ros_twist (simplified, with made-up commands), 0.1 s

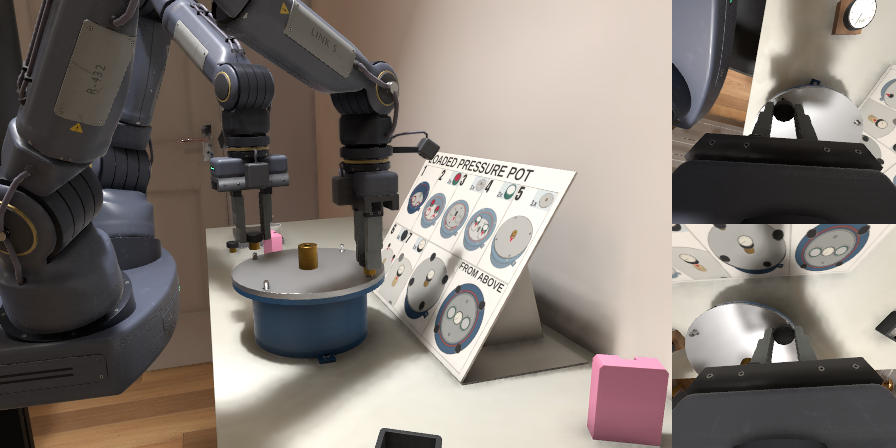R 463 -197 133, 1 0 -100, 8 -100 0, 29. L 313 -61 147, 0 0 -100, 96 27 0, 29. Base. Camera 288 -844 327, 19 96 -21, 98 -20 -3

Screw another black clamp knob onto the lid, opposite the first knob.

right_twist: {linear: {x: 0.000, y: 0.000, z: 0.000}, angular: {x: 0.00, y: 0.00, z: 0.00}}
right_gripper: {position: 0.020}
left_twist: {linear: {x: 0.000, y: -0.002, z: -0.034}, angular: {x: 0.00, y: 0.00, z: 0.00}}
left_gripper: {position: 0.020}
cmd_vel: {linear: {x: 0.000, y: 0.000}, angular: {z: 0.00}}
